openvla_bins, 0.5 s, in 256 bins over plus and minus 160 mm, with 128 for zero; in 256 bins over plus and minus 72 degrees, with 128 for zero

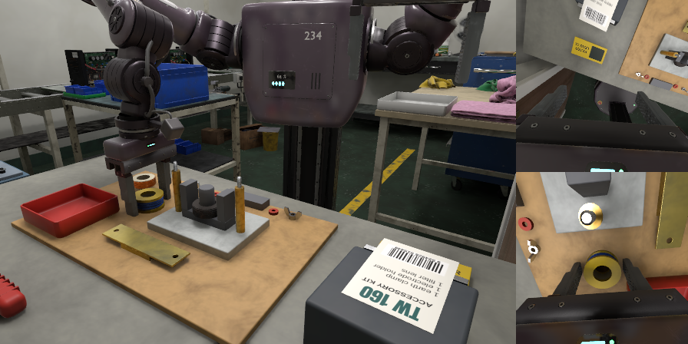R -194 50 609, 1 93 37, -54 32 -78, 64. L 179 -122 414, 1 93 37, -94 -12 32, 110. Base. Camera 288, -1 -93 -36

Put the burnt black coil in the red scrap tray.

128 107 119 128 128 128 149 128 128 128 128 128 128 255 128 128 128
